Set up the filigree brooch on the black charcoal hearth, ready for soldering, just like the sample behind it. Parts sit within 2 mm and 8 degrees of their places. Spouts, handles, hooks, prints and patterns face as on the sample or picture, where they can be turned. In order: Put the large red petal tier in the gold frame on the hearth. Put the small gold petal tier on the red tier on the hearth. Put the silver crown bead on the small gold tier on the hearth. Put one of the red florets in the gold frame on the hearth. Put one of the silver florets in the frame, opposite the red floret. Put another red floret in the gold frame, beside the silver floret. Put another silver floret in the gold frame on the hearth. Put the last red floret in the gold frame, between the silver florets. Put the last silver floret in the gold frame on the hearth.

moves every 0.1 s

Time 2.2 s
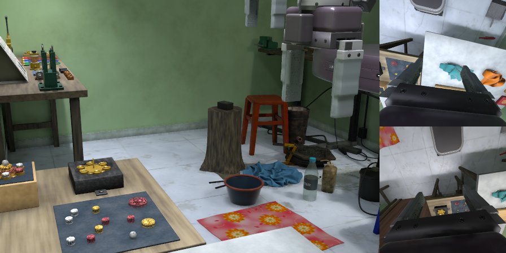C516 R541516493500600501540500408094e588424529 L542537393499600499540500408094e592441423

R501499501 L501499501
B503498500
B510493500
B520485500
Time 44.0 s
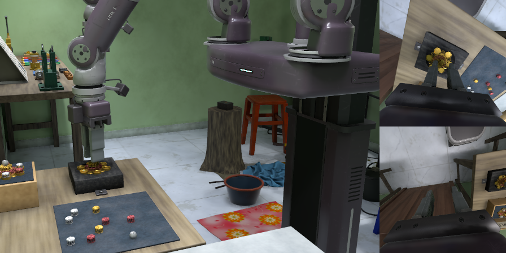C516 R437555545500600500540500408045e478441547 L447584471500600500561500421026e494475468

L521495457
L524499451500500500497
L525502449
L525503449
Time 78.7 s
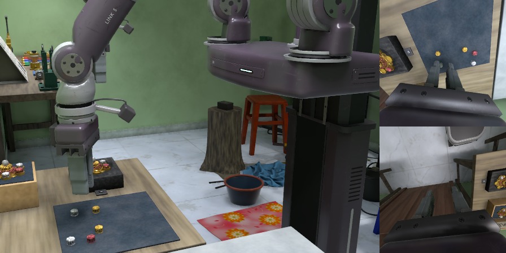C516 R437555545500600500540500408045e478441547 L450585428500600501493501400020e495478442

L496505449
L496507456499501500500
L498511466
L499513478499501500500
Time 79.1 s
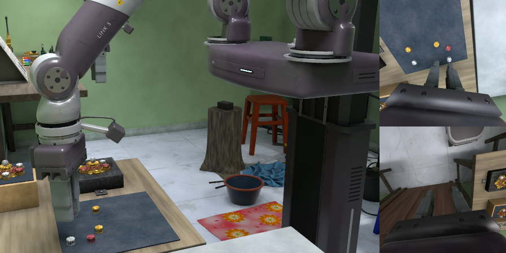C516 R437555545500600500540500408045e478441547 L448589410500600501491501400020e496486431

L500512490499501501500
L500507497
hold
L501500500
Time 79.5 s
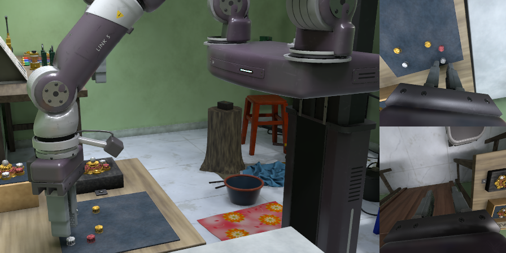C516 R437555545500600500540500408045e478441547 L448592407500600500490500400020e496490430

hold
hold
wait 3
L500499501
hold
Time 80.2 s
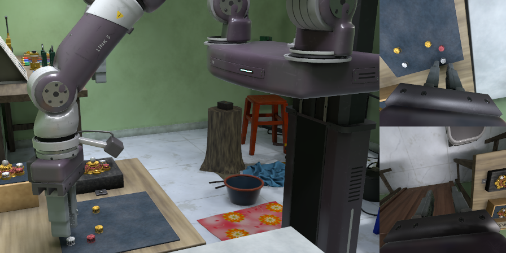C516 R437555545500600500540500408045e478441547 L447592407500600500490500400020e495490430

hold
hold
L501504501500505500500
L502510501500509500500
L502511501
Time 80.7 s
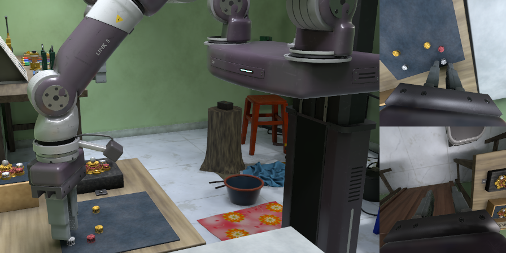C516 R437555545500600500540500408045e478441547 L448594407500600500484500401020e495492430

L501507501500502500500
L501503501
hold
L501499500500500500497
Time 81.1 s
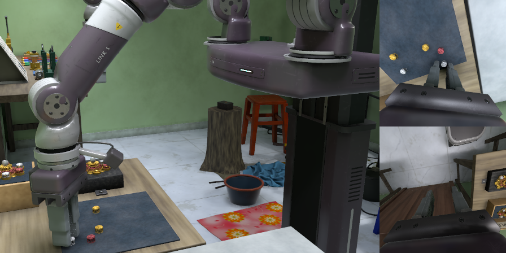C516 R437555545500600500540500408045e478441547 L448597407500600500482500402020e495493430

L501499500500500500496
L501499500500500500497
hold
L501499500500500501497
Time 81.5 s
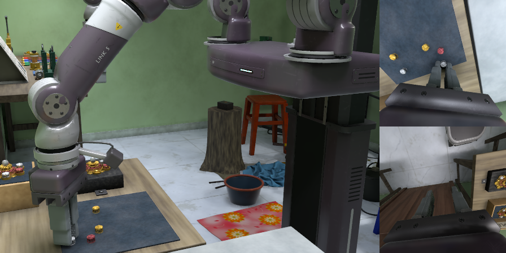C516 R437555545500600500540500408045e478441547 L448597407500600500482500402014e495494430

hold
hold
hold
L501493500
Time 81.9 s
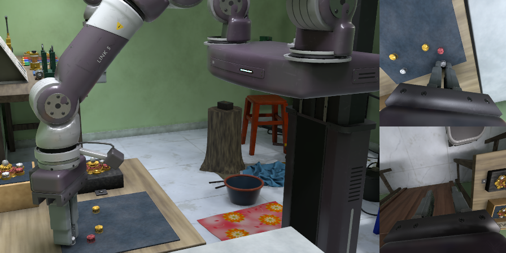C516 R437555545500600500540500408045e478441547 L448597407500600500482500402013e495493430

L500486501500499500500
L499478506
L499474514500498500500
L497477528
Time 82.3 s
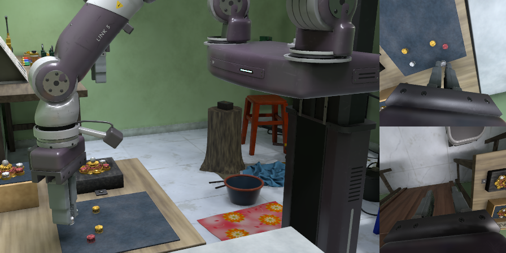C516 R437555545500600500540500408045e478441547 L447588411499600500484500401013e496486432

L494484540500498499500
L492490548500498499500
L492493551500498500500
L492495551501498500500
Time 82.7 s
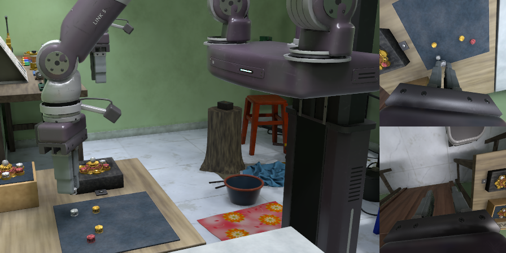C516 R437555545500600500540500408045e478441547 L443584431500600499487499401013e494480443

L492495551501498500500
L492494551501498500500
L492494552500498500500
L491495552500498500500
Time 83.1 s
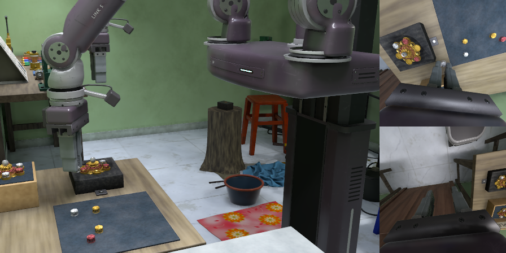C516 R437555545500600500540500408045e478441547 L440582453500600499490499401013e492478456

L492497551501498500500
L493499546501498500500
L494502540501498500500
L495509529
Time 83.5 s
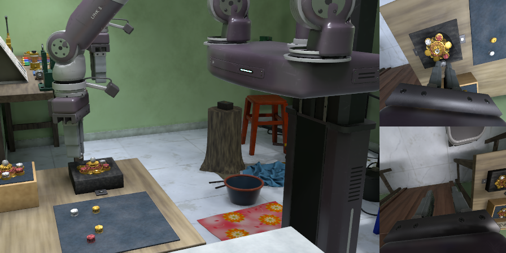C516 R437555545500600500540500408045e478441547 L436582472500600500493500400013e490480467

L497515518500499501500
L500515508
L501510503
L501505500501500500500
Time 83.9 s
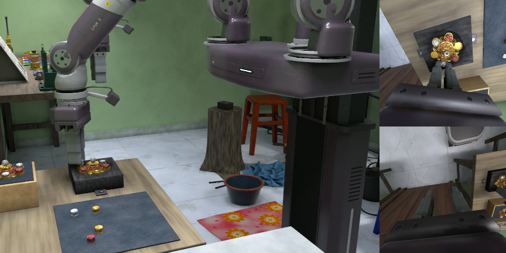C516 R437555545500600500540500408045e478441547 L435588476500600500494500400013e489485470

hold
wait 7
L502499499
hold
hold
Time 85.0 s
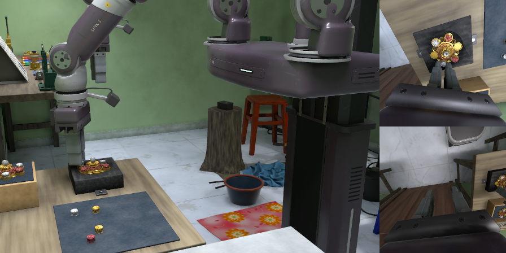C516 R437555545500600500540500408045e478441547 L436588475500600500494500400013e489486470

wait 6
L501501499
L501502499
L501502500
L501501500
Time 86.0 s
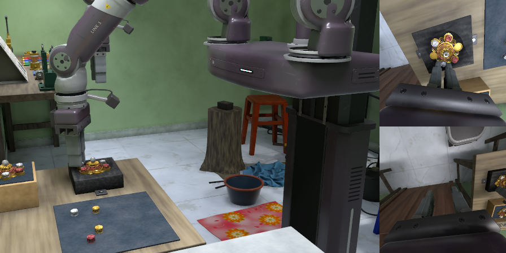C516 R437555545500600500540500408045e478441547 L436589475500600500494500400013e488487470

L501501500
L501501499
hold
hold
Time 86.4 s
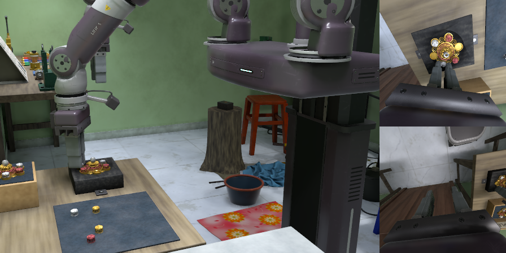C516 R437555545500600500540500408045e478441547 L435590475500600500494500400013e488487470

hold
L502500500500500500508
hold
hold
hold
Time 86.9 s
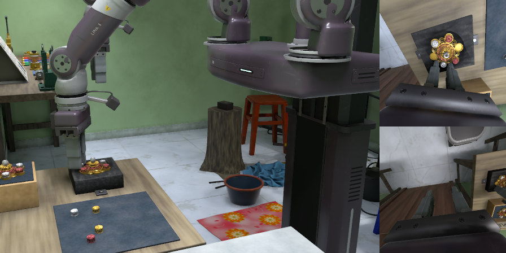C516 R437555545500600500540500408045e478441547 L436590475500600500494500400021e488487470

L501495499500501501500
L501489499500502501500
L503483493500504500500
L506482483500506500500
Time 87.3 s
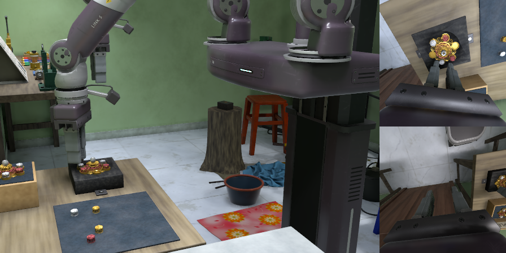C516 R437555545500600500540500408045e478441547 L436585473500600500489500401021e489484469

L510485470500507500500
L515492457500507500500
L517499450500507500500
L518502447500507499500
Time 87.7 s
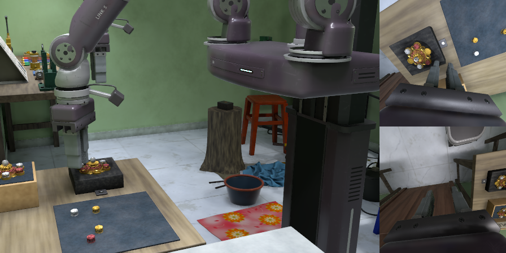C516 R437555545500600500540500408045e478441547 L441583458499600500480500402021e492477460

L518503447500508499500
L517504447500507500500
L517504447500507500500
L518504447499507500500
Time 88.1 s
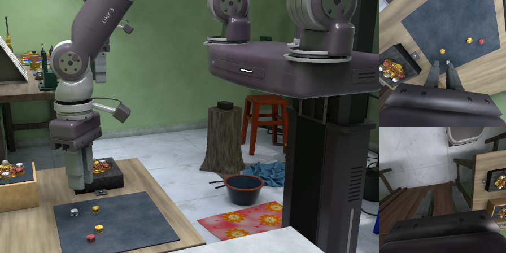C516 R437555545500600500540500408045e478441547 L449585433500600501469501405021e494477446

L518505448499507500500
L517505450499507500500
L514507457500507500500
L511511467500507500500
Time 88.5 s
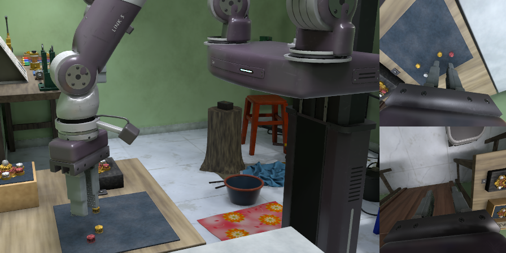C516 R437555545500600500540500408045e478441547 L455588413500600501459501409021e498479434

L507512479499507500500
L504511490499506500500
L502507497499504501500
L501503500
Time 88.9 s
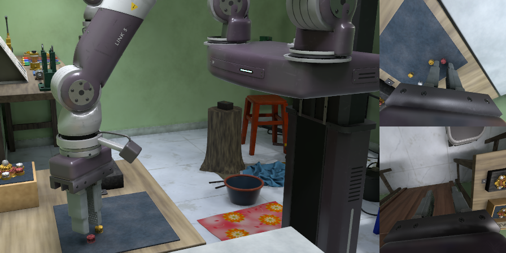C516 R437555545500600500540500408045e478441547 L456592409500600501453501412021e498483430

hold
hold
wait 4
L500499501
hold
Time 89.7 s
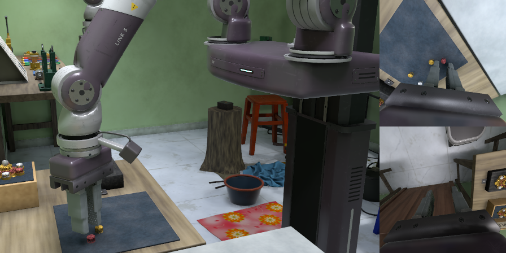C516 R437555545500600500540500408045e478441547 L456592410500600500452500412021e498483430

hold
hold
L501505500
L501510500
L501511500
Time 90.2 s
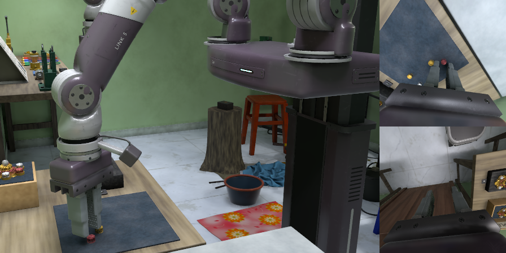C516 R437555545500600500540500408045e478441547 L456594410500600500452500412021e498485430

L501508500
L501503500500500500500
hold
hold
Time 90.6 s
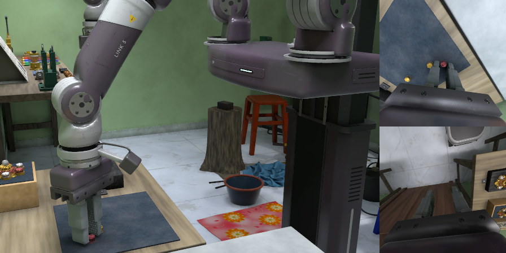C516 R437555545500600500540500408045e478441547 L456597409500600500452500412021e497487430

L501499501500500500497
hold
hold
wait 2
L500499500500500500496
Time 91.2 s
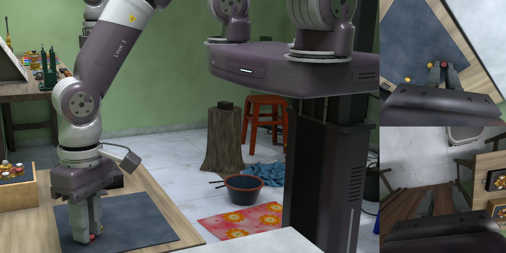C516 R437555545500600500540500408045e478441547 L456597410500600500452500412018e497487430

L500499500500500500497
hold
L501499500500500500497
hold
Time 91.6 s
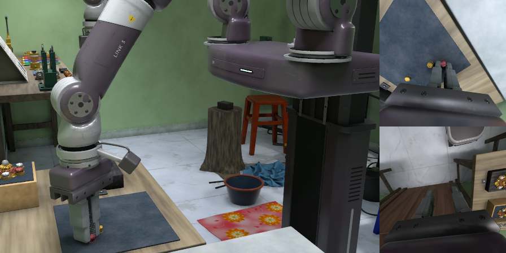C516 R437555545500600500540500408045e478441547 L456597410500600500452501412013e497487430

hold
hold
L501493500500502501500
L501485501500505501500
L500476508500508500500
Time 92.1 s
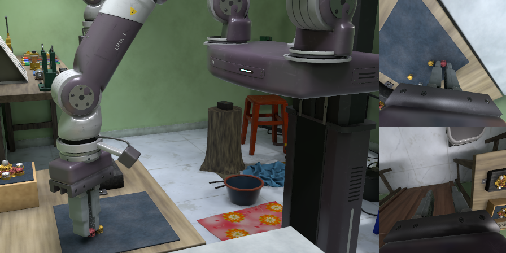C516 R437555545500600500540500408045e478441547 L456593410499600500448500414013e498485430

L498473517500509499500
L494478531500510500500
L492486544500510500500
L490491551500510500500
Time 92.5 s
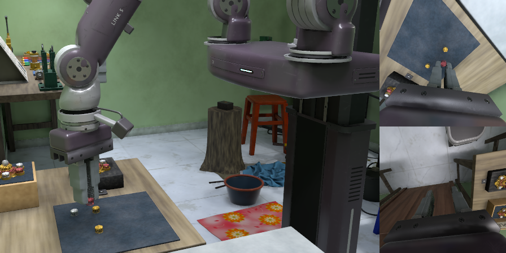C516 R437555545500600500540500408045e478441547 L453585424500600500437500423013e497477438

L489493554500510500500
L490495554501510500500
L490496555501510500500
L490495555501510500500
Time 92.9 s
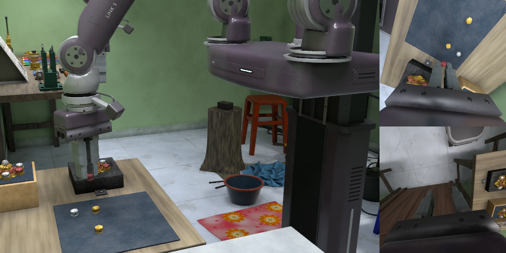C516 R437555545500600500540500408045e478441547 L449583444500600500427500431013e495474452

L489495555501510500500
L489495554501510500500
L490496553500509500500
L491498551500509500500
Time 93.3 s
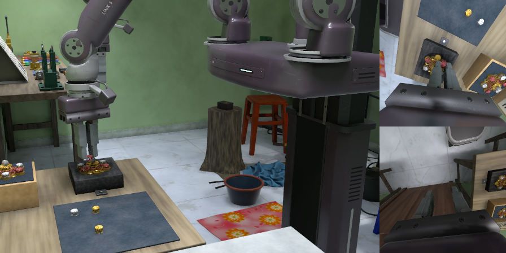C516 R437555545500600500540500408045e478441547 L443581470500600499417500444013e493475465

L491502546501510500500
L494509534501509500500
L496516522501506500500
L498515510501503501500
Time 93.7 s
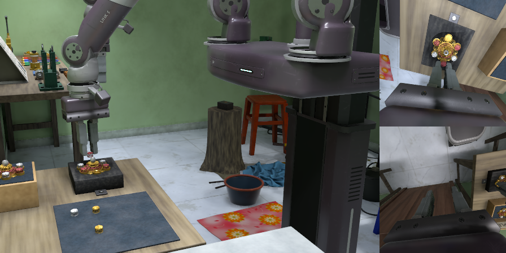C516 R437555545500600500540500408045e478441547 L441586483501600500412501453013e491481474

L500511503
L501505500
L502502500
hold
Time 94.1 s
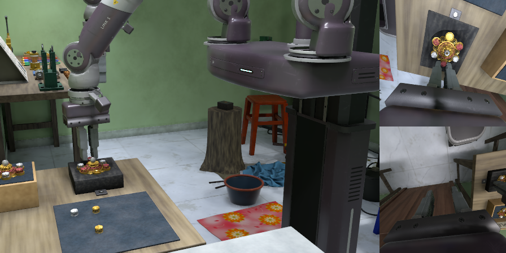C516 R437555545500600500540500408045e478441547 L441588483500600500412500453013e490483475

hold
hold
hold
hold
hold
hold
L501499499
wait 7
L501500499
L501501499
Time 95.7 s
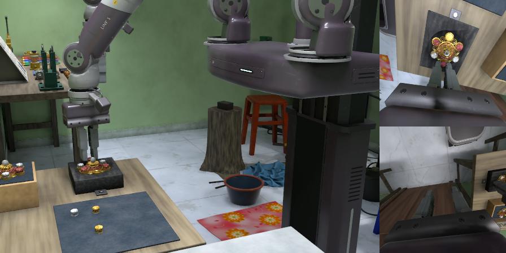C516 R437555545500600500540500408045e478441547 L441588483500600500412500453013e490483475

L501501499
L501501500
L501502500
hold
